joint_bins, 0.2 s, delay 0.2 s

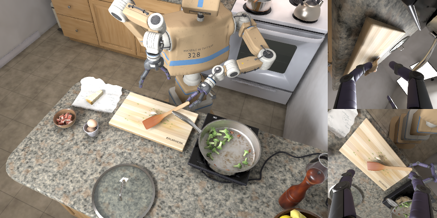R joints 1 146 26 116 -73 59 50, 272 -368 1166, 0 0 -100, 0 100 0, 126, tips 0 -74 146, 0 74 147. L joints 80 2 -94 103 -20 -34 -37, 351 -205 999, 30 -86 -42, 82 1 57, 39, tips 0 24 146, 0 -32 147. Torso joints 484. Camera 1095 -649 2011, -59 23 -77, 38 93 -1

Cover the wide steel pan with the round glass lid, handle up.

128 128 128 128 128 128 127 255 128 128 128 128 128 128 140 145 136 141 111 125 150 62 128 128 128 128 128 128 128
